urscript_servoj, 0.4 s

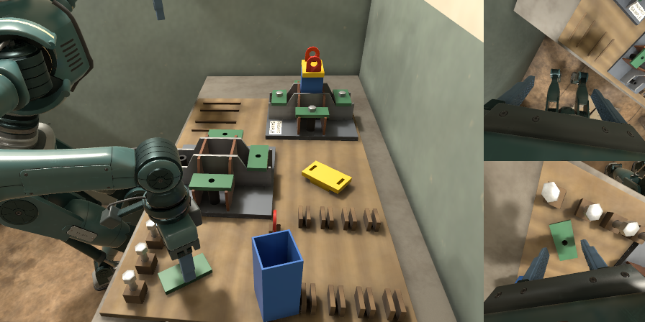R joints 86 112 -97 107 -92 80 -13, 241 -573 59, -1 0 -100, -13 99 0, 62. L joints 118 28 -83 101 -61 104 -108, 376 76 326, 0 0 -100, -11 -99 0, 110. Torso joints 322. Base. Camera 227 -968 549, 27 75 -60, 93 -37 -5
servoj([1.5022, 1.9607, -1.6892, 1.8621, -1.6036, 1.3949, -0.2230]) # right
rq_move(111) # right
servoj([2.0644, 0.4842, -1.4536, 1.7605, -1.0647, 1.8100, -1.8870]) # left
rq_move(0) # left
set_torso([0.322])
set_base([0.000, 0.000, 0.0000])

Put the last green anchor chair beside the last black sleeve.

servoj([1.4898, 1.9581, -1.7162, 1.8631, -1.6126, 1.3504, -0.2197]) # right
